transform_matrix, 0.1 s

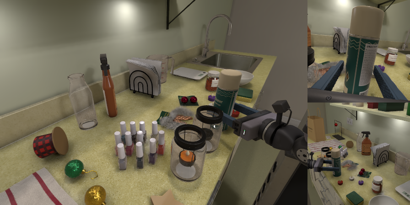R 126 -381 81, -52 -85 -11, -85 52 -1, 84. Camera 682 -297 388, -72 -49 -49, -56 83 -1
matrix: -0.063 -0.852 -0.520 0.126 -0.091 0.524 -0.847 -0.381 0.994 -0.006 -0.110 0.081; gripper: 0.084

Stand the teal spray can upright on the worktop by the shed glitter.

matrix: -0.063 -0.852 -0.520 0.127 -0.089 0.524 -0.847 -0.379 0.994 -0.007 -0.109 0.081
